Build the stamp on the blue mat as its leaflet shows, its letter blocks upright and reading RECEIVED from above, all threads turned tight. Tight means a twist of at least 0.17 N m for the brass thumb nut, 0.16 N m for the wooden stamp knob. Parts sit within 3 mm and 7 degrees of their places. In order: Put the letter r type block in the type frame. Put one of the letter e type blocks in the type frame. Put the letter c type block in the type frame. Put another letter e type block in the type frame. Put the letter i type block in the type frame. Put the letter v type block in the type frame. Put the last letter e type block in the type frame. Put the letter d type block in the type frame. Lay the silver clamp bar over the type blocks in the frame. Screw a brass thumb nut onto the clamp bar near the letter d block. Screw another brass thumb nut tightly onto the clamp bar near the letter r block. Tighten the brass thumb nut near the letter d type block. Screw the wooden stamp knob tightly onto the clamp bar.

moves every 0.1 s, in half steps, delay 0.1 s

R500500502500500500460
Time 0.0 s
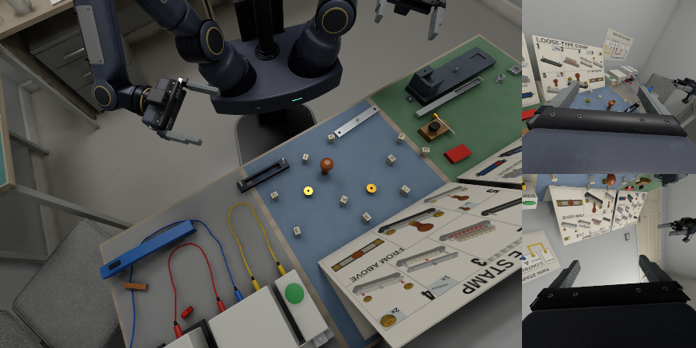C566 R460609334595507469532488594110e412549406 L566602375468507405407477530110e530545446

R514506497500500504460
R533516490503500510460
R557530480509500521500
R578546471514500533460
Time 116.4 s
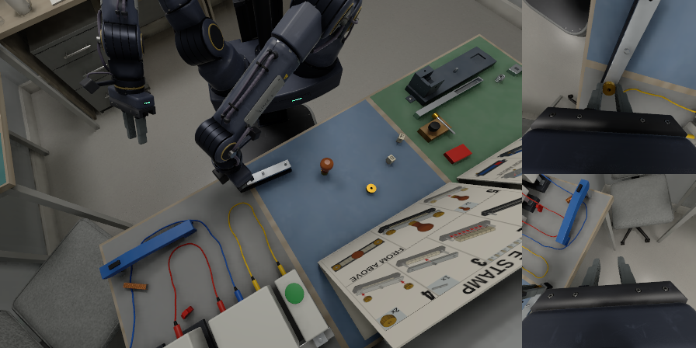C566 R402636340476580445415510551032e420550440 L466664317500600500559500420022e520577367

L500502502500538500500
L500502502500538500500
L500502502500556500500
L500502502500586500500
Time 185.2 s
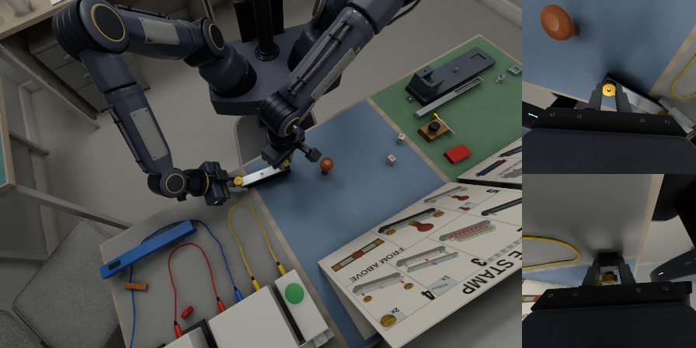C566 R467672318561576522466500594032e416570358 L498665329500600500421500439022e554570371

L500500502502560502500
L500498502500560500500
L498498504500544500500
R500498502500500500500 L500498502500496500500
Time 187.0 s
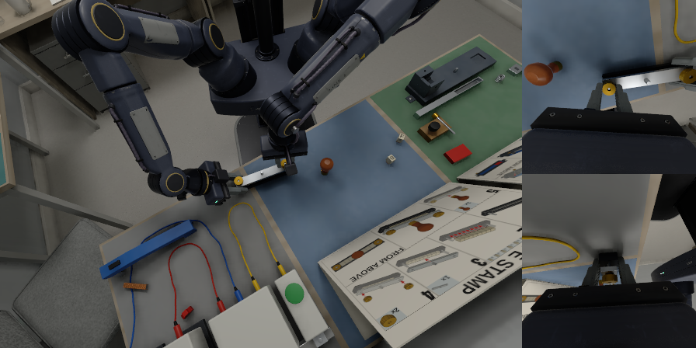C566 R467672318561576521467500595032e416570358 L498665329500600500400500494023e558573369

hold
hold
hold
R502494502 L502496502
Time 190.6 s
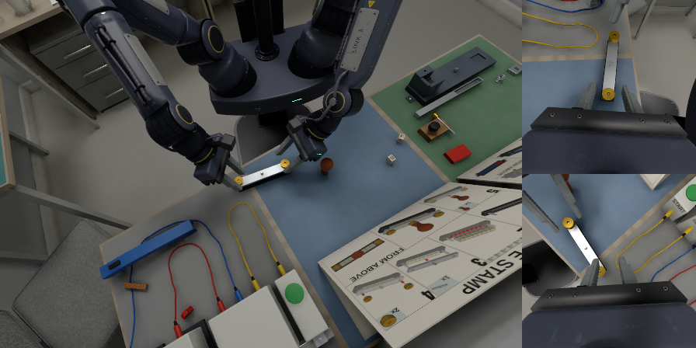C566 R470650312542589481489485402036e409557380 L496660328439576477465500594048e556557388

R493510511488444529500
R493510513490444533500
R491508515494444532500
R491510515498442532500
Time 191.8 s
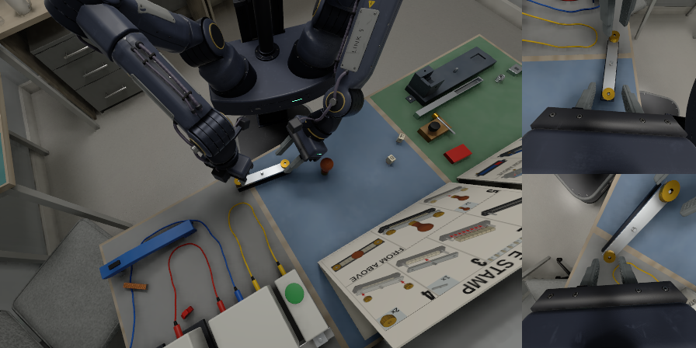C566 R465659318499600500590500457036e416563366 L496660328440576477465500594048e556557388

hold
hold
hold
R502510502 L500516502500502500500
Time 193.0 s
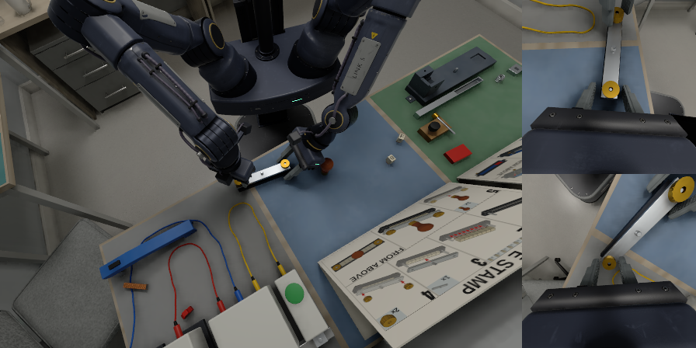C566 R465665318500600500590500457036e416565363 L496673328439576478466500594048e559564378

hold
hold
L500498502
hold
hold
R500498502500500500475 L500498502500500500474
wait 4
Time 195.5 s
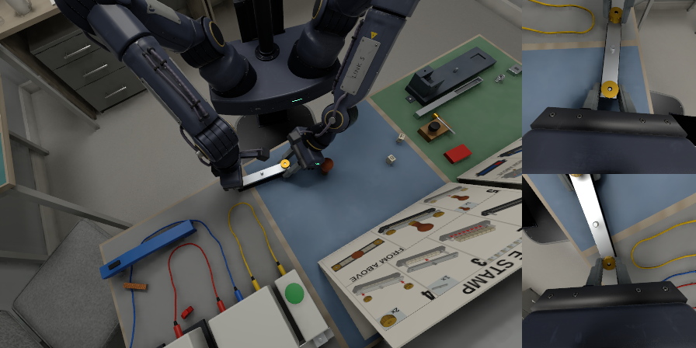C566 R465665318500600500504500400022e422561366 L496673328439576479467500594032e559564378

R500500502500556500500
R500498502500544500500
R500498502500528500500
R500498502500520500500
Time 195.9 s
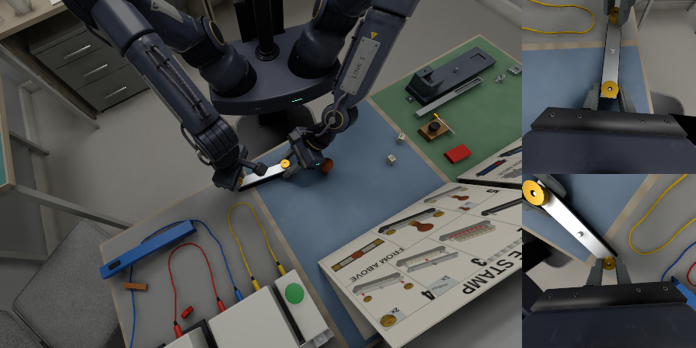C566 R465665318500600500464499407022e425560367 L496673328439576479467500594032e559564378

R500498502500518500500
R500498502500520500500
R500498502500522500500
R500498502500536500500
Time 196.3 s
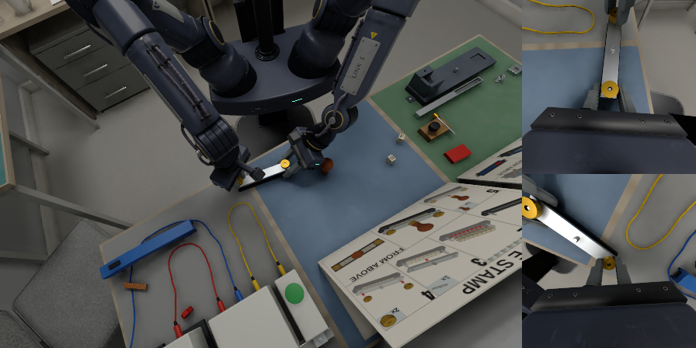C566 R465665318500600500451499413022e426560367 L496673328439576479467500594032e559564378

R500498502500548500500
R500498502498542500500
R500498502498528500500
R500498502500522500500
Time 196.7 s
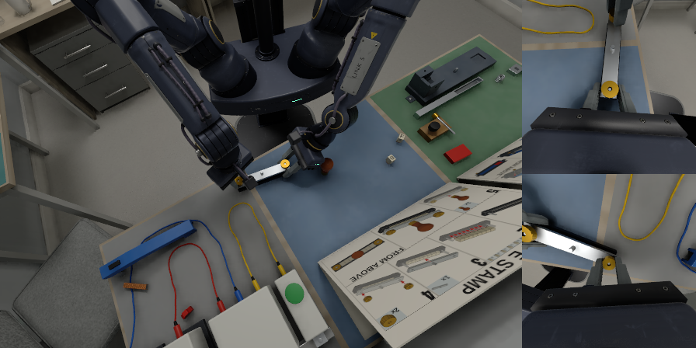C566 R465665318499600499428499431022e427559368 L496673328439576479467500594032e559564378

R500498502500520500500
R500498502500520500500
R500498502500520500500
R500498502500520500500
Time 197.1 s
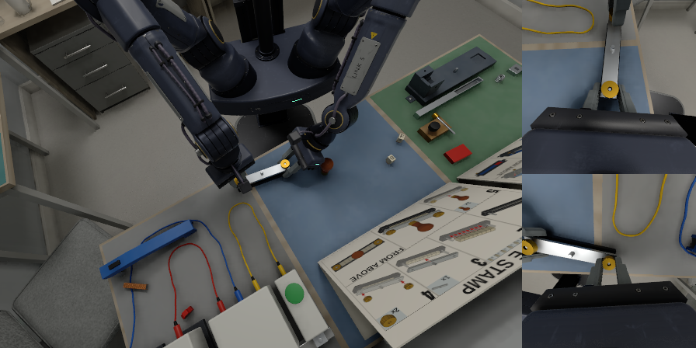C566 R465665318499600499418499442022e428558368 L496673328439576479467500594032e559564378

R500498502500520500500
R500498502500520500500
R500498502500520500500
R500498502500520500500
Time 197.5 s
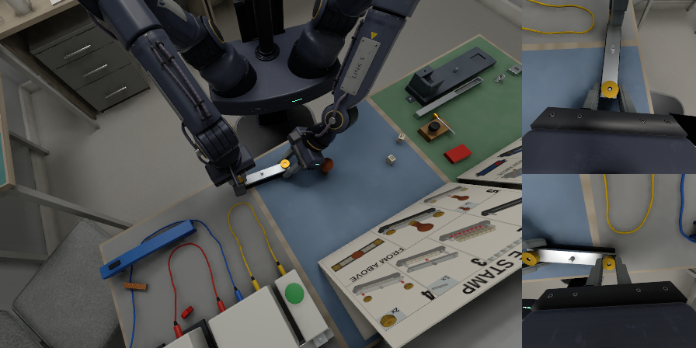C566 R465665318499600500411499455022e429558368 L496673328439576479467500594032e559564378

R500498502500520500500
R500498502500520500500
R500498502500520500500
R500498502498520500500
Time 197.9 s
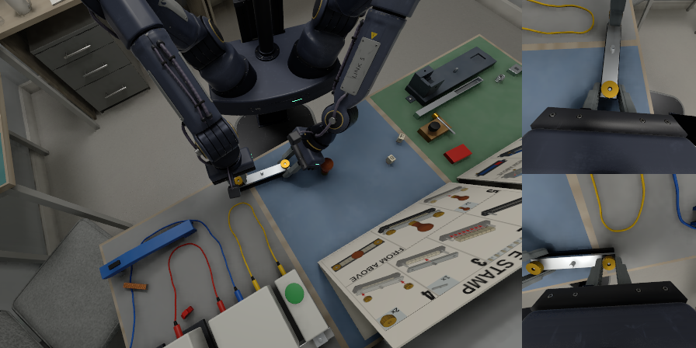C566 R465665318499600500405499469022e430558368 L496673328439576479467500594032e559564378

R500498502498520500500
R500498502500520500500
R500498502500522500500
R500498502500522500500
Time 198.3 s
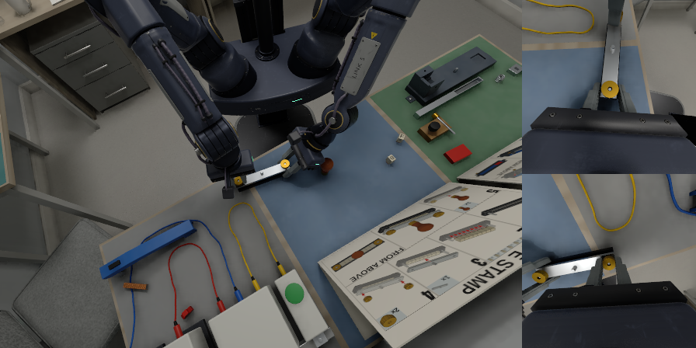C566 R465665318499600499402499483022e431557369 L496673328439576479467500594032e559564378

R500498502500520500500
R500498502500520500500
R500498502500520500500
R500498502500520500500
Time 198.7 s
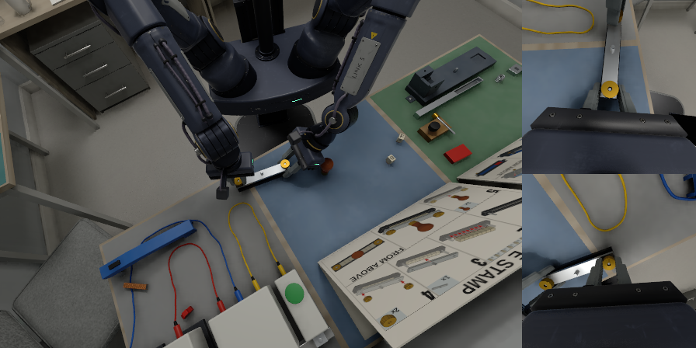C566 R465665318499600500400499498022e432557369 L496673328439576479467500595032e559564378

R500498502500522500500
R500498502500522500500
R500498502500520500500
R500498502500520500500
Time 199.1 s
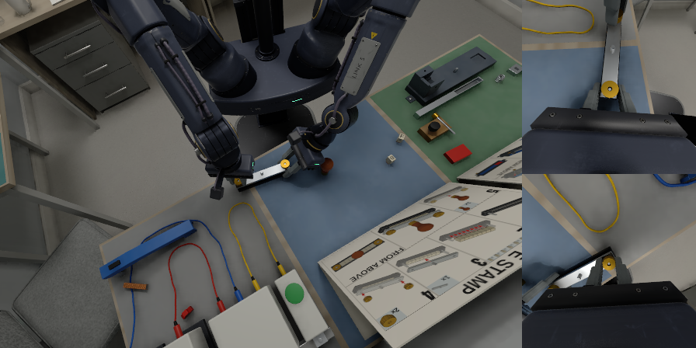C566 R465665318499600500401499514022e434556370 L496673328439576479467500595032e559564378

R500498502500520500500
R500498502500520500500
R500498502500522500500
R500498502500522500500
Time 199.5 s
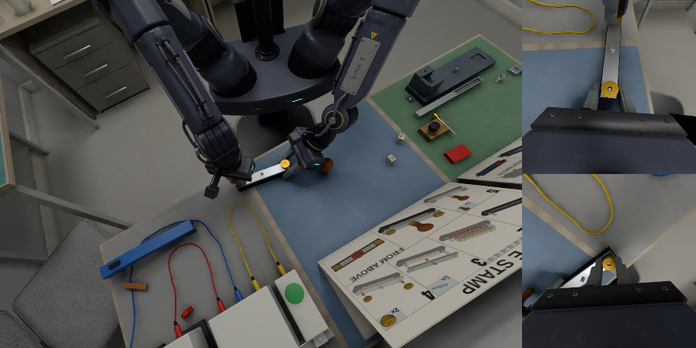C566 R465665318499600500404499527022e434556370 L496673328439576479467500595032e559564378

R500498502498520500500
R500498502498520500500
R500498502500522500500
R500498502500522500500
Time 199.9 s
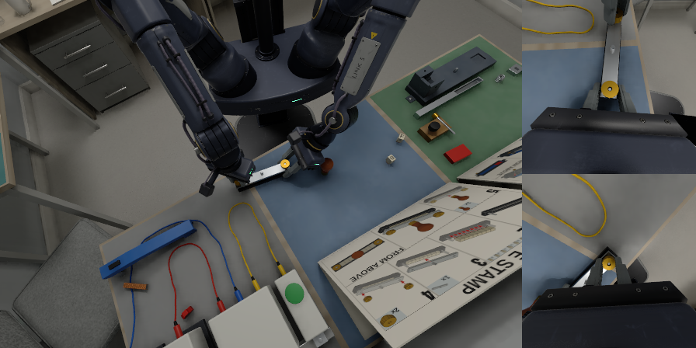C566 R465665318499600499409499540022e435556370 L496673328439576479467500595032e559564378

R500498502500520500500
R500498502500520500500
R500498502500522500500
R500498502500522500500
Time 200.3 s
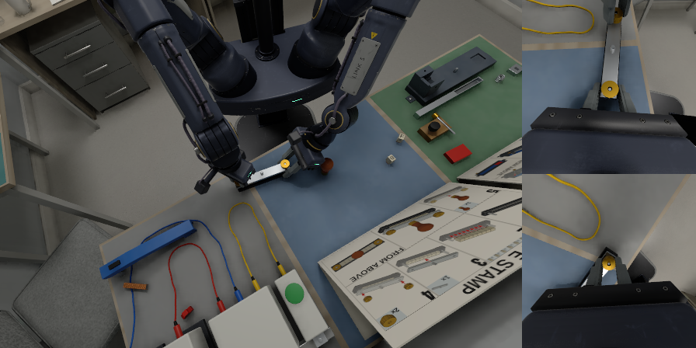C566 R465665318499600500416499553022e437556370 L496673328439576479467500595032e559564378

R500498502500520500500
R500498502500496500500 L500498502500500500500
hold
hold
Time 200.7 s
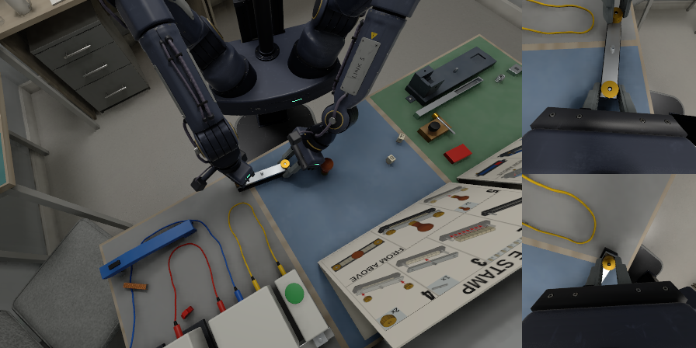C566 R465665318499600500421499561022e437555371 L496673328439576479467500594032e559564378

hold
hold
R500498502500510500500
R500498502500522500500
R500498502500538500500
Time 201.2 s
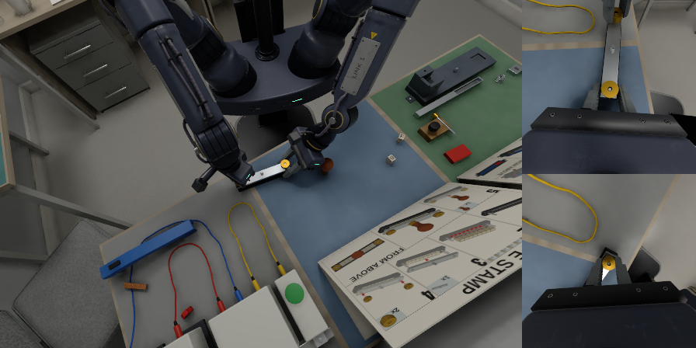C566 R465665318499600500420499561022e437555371 L496673328439576479467500595031e559564378

R500498502500548500500
R500498502500532500500
hold
R500498500498504500500
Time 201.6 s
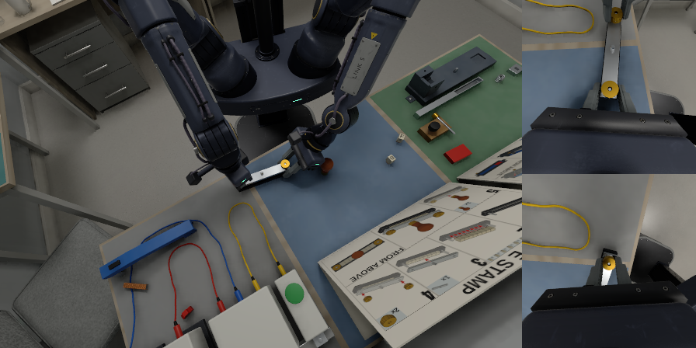C566 R465665318499600500439499579022e439555371 L496673328439576479468500595031e559564378

hold
hold
R500498502500502500532 L500498502500500500516
hold
hold
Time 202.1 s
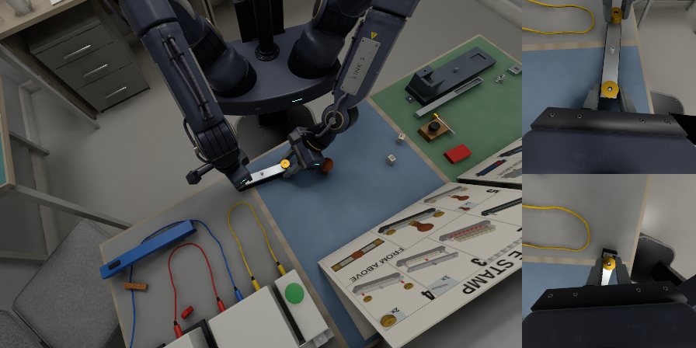C566 R465665318499600500440499580022e439555371 L496673328439576479468500595031e559564378

hold
hold
hold
R500496502 L500496502
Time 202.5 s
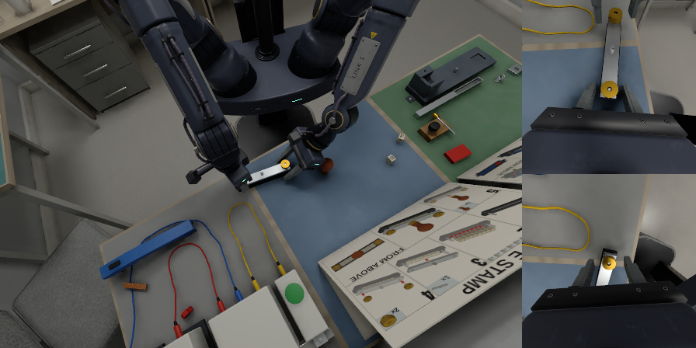C566 R465665318499600500440500580054e439555371 L496672328439576479468500595047e559564378

R500474502 L500476502
R502446500500498500500 L502452502498498498500
R512416495498490496500 L516428499491496493500
R525396488497482490500 L536416498485492487500
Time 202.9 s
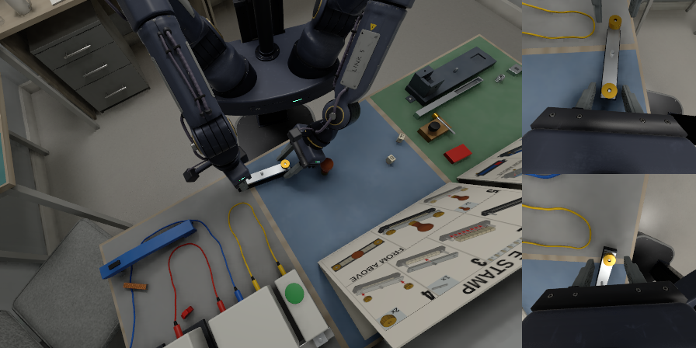C566 R466657317499600500439500579054e437552376 L497665328440577478467502594047e556558387

R545390477495476484500 L568424493476488478500
R562398466493474478500 L598444491470484470500
R577408453488472475500 L614452490474486474500
R586420444486468473500 L616456494485490481500e511480569
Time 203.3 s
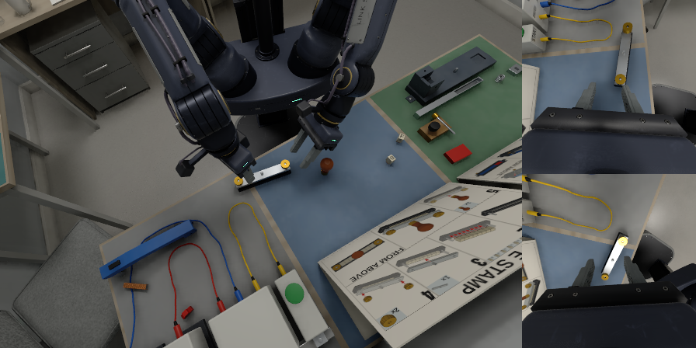C566 R474637312510599496428510569054e434551380 L510652327454580461461521590047e556550402

R594444436482464475500 L614464498499496490500e513490547
R600468433480460477500 L612466501510500499500e522498525
R602510459485456487500 L610474495515502507500
R600544491492454495500 L611480487513502509500
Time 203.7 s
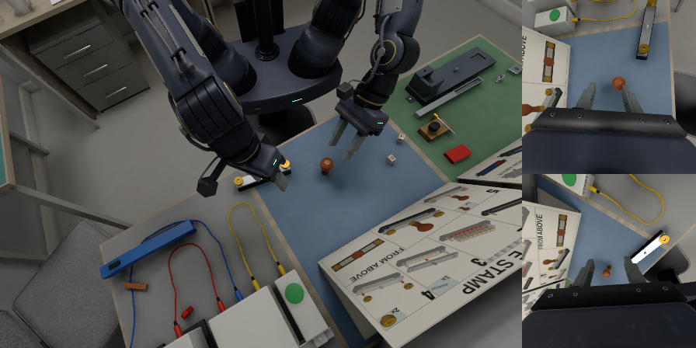C566 R494624299530595490416531545054e438555372 L534643326462582457459527587047e560548413

R590564532496456504500 L610492471502500504500
R576568563499462512500 L605502459496496500500
R566568584499466522500 L604510461504496500500
R556564588498470528500 L598516473514500501500
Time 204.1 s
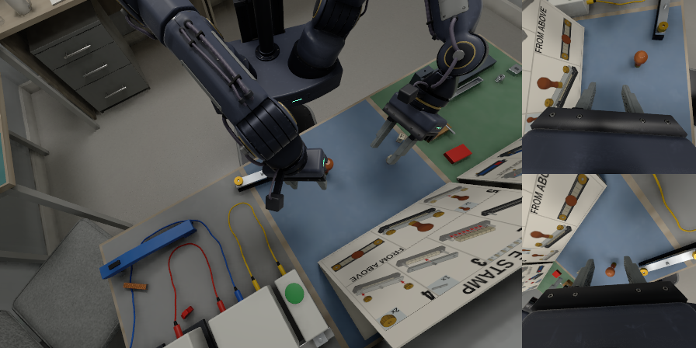C566 R513636303530595497406530515054e448560364 L558641319459582460458522588047e565551407

R544560583498470532500 L579514485512502499500
R535556576498472532500 L553510490506500498500
R524548561498474526500 L526504496
R515536539497478516500 L506500500
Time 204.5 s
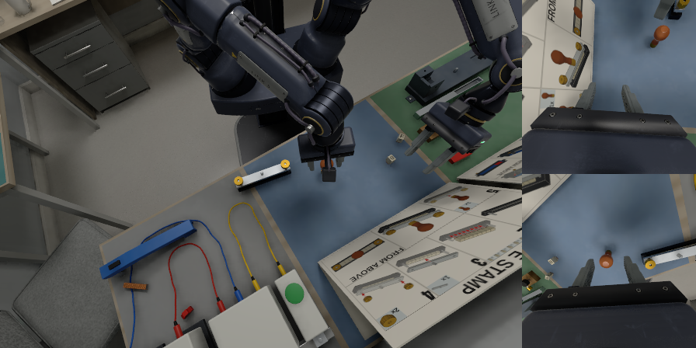C566 R524650321508600501401508493054e463561366 L576644315459585466458515590047e568556395

R503518516498488506500 L498496500500500500500
hold
hold
R500498502
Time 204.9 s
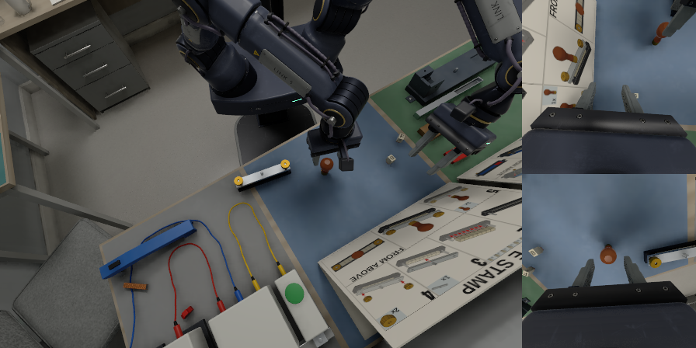C566 R526655326500600500402500483054e468563367 L577645314459585467458515590047e568557395

hold
R498498502
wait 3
L496498502
hold
hold
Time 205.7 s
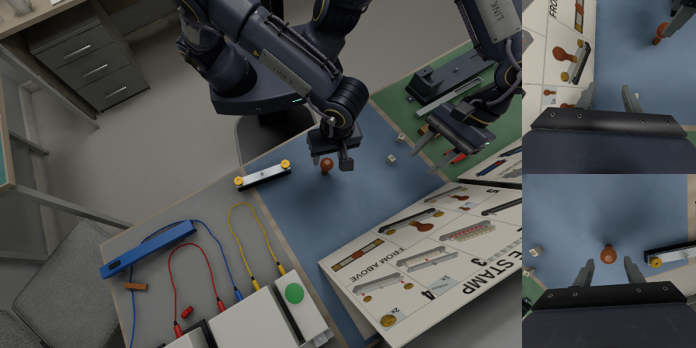C566 R526655326500600500402500483054e468563367 L577645314459585467458515590047e568557395

hold
R496512500
R498526500
R498534500
R498534500
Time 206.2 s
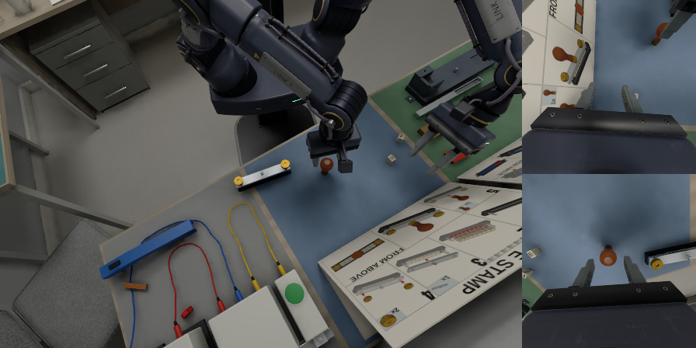C566 R526657326500600500402500483054e468564366 L577645314459585467458515590047e568557395

R498530500
R500526502
R498514502
hold
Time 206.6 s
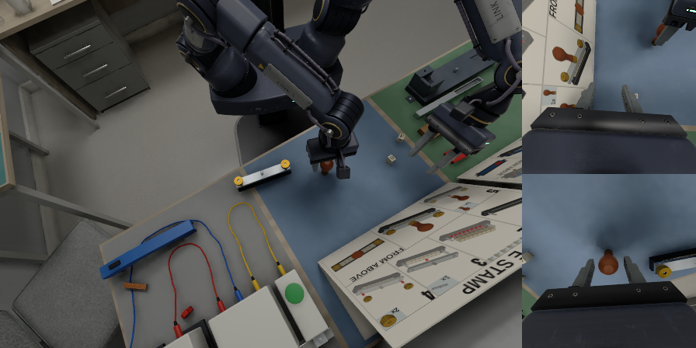C566 R527664325500600500402500483054e471566364 L577645314459585467458515590047e568557395

hold
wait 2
R498500502500500500470
hold
hold
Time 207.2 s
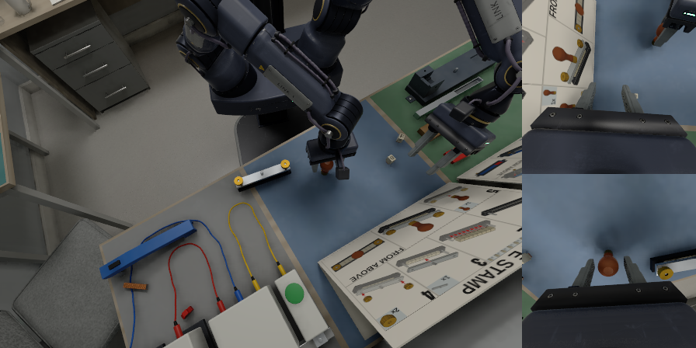C566 R526665325500600500402500483054e471566364 L577645314459585467458515590047e568557395

hold
hold
hold
R498486502500498500500
